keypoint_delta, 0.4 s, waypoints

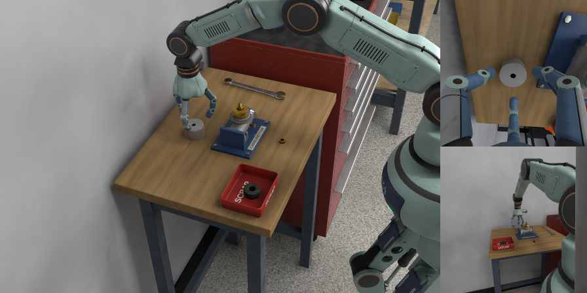R -127 986 1262, 0 100 0, 69 0 -73, 72, tips 0 -44 146, 38 22 146, -38 22 147. Base. Camera 1054, -3 66 75, 100 5 0

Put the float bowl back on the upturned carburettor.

R499547501497501503503501496t500501500i500500500m500500500 B500500500
